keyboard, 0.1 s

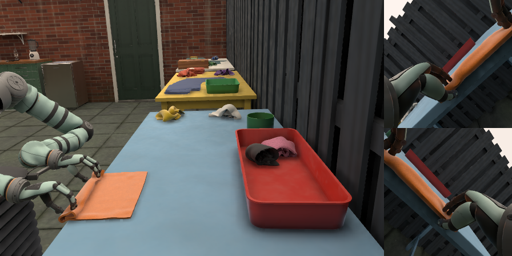R -337 416 705, 62 78 -3, 78 -62 -4, 19, tips 13 23 104, 18 54 106, 3 55 105. L -329 416 882, 62 78 -3, -78 62 4, 21, tips 13 -25 104, 18 -61 106, 3 -56 106. Base. Camera 425, -1 29 96, 100 4 0

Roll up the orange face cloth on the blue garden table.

R> d1 r2 x19 thumb 0 1 0 index 0 -1 1 L> d1 r1 x17 middle 0 2 1
